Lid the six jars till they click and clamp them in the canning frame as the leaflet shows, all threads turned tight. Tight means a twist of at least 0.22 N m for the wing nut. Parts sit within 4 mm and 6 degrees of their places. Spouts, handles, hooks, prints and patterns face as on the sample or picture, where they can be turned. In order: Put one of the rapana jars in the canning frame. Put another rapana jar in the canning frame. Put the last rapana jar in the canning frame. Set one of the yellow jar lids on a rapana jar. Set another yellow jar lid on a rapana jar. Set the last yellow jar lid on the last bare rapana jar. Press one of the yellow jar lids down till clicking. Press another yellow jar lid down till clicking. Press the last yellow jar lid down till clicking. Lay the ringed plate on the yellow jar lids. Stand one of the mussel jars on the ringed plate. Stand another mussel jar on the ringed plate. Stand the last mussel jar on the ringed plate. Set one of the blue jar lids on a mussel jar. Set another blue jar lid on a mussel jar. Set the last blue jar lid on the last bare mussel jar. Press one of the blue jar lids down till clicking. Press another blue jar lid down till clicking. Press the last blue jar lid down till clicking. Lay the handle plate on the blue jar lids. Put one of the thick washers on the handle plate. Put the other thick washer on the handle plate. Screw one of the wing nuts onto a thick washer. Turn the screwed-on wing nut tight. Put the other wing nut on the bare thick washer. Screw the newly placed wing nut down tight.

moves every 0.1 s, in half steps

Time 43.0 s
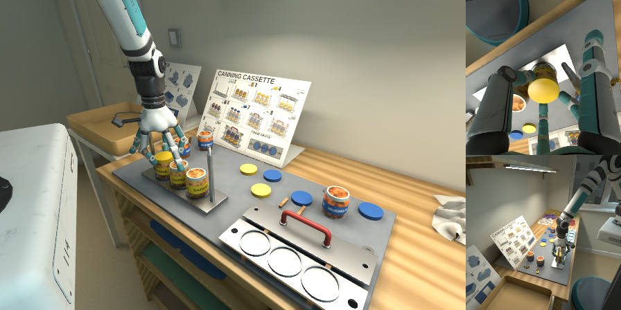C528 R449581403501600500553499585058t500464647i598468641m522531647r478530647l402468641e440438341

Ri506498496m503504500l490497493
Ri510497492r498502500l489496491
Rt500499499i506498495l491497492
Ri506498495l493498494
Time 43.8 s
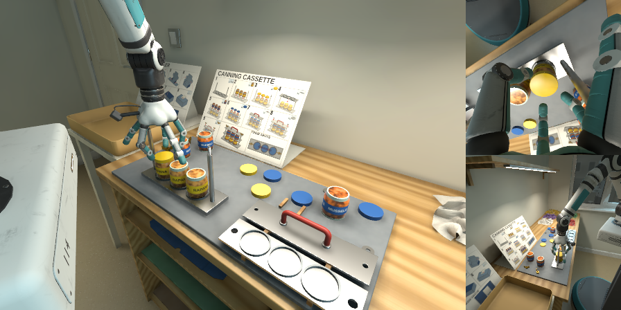C528 R449575403501600500553499585067t500459646i612463630m525534647r475534647l388464629e440435338

R531412503
R552404507500502500500
R569412509
R586446510499502502500
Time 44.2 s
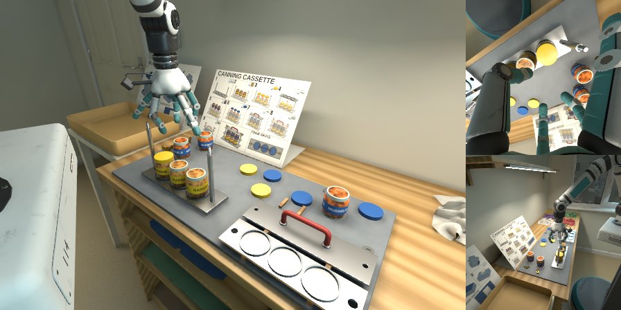C528 R462556405500600501554499584067t500459646i612463629m525534647r475534647l388464629e443429328

R597486512
R599528513500502500500
R593556514
R590570511501502498500
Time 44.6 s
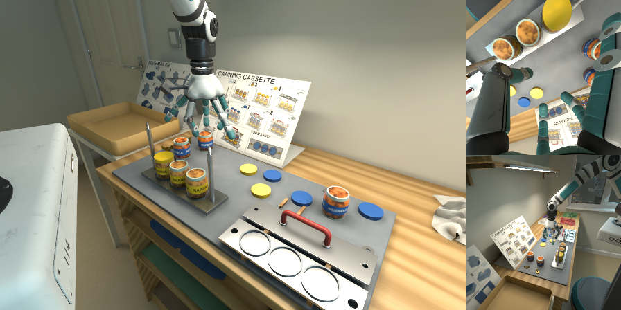C528 R483564409499600500555500584067t500459646i612463629m525534647r475534647l388464629e452435334

R590572511
R589572510501502498500
R589570510
R584570509501502498500
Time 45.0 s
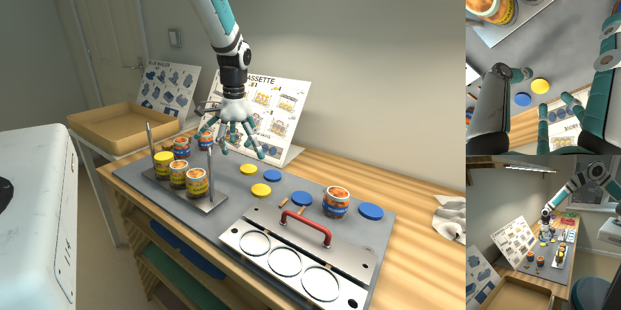C528 R503580412499600500556500583067t500459646i612463629m525534647r475534647l388464629e465448343

R574566508
R550552506
R527534502
R508516499
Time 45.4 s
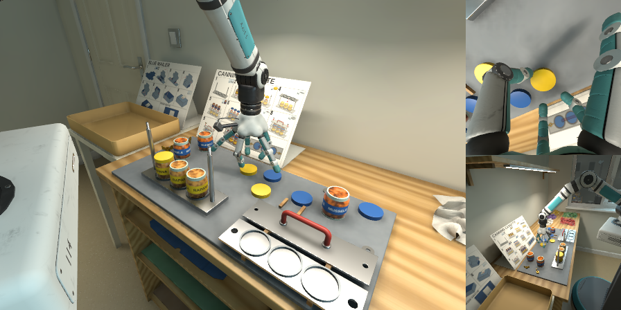C528 R513590413499600500556500583067t500459646i612463629m525534647r475534647l388464629e473459348

hold
hold
R500496497
hold
hold
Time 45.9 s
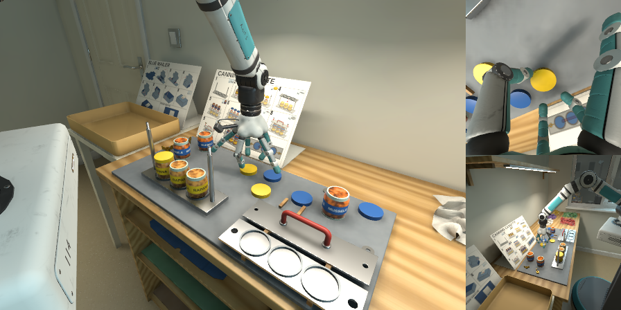C528 R513591413500600501556500583067t500459646i612463629m525534647r475534647l388464629e473459348

R498516499498502499500
R498534499
R500540497
R500532497
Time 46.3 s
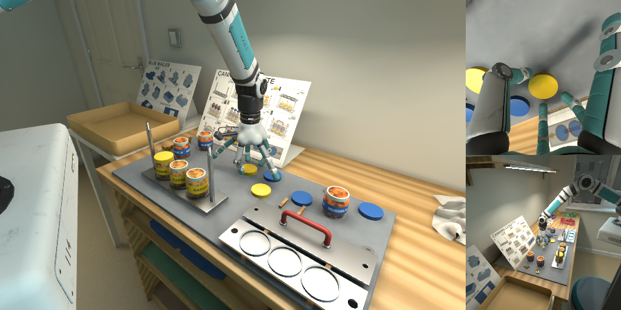C528 R513598413500600500557500582067t500459646i612463629m525534647r475534647l388464629e474463350

R500518497
hold
hold
Rt500503500m498497500r503497500
Rt500507500m495494500r505494500
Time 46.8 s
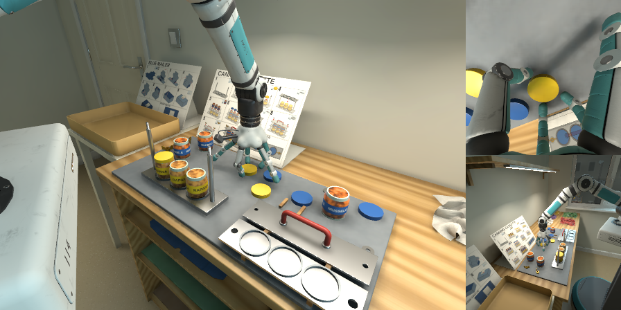C528 R513599414501600500557500582066t500459646i612463629m525533647r475533647l388464629e474465351

Rt500510500m493492500r507492500
Rt500511500m492490500r508490500
Rt500511500m492489499r507490499
Rt500502499m498498499r502497499
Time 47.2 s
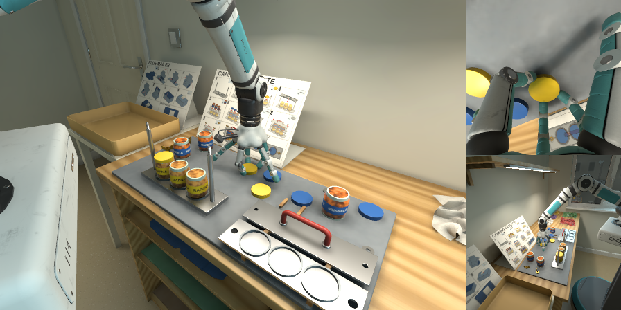C528 R513599414501600501557499582052t500467648i612463629m521528648r481527648l388464629e474464351

Rt500505497i497501503m497496497r503495497l503501503
Ri495502504l506502505
R495492493i494502505
R491472492i494502505m497497498l506502505
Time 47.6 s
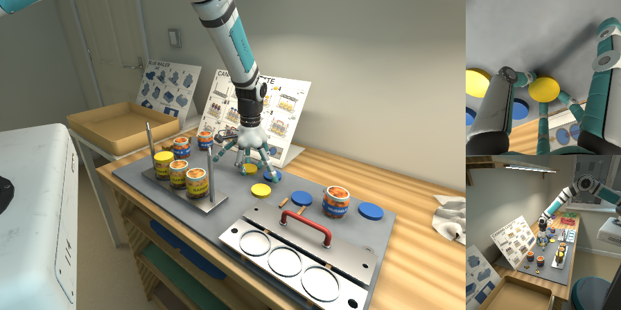C528 R512599413500600500557500582052t500467647i608465633m521528647r481527647l392465634e474464351

R482446490t500505498i495502504l506502505
R463424482500502500500i495502504m497497499l506502505
R443414475i494502504
R428412470500502500500
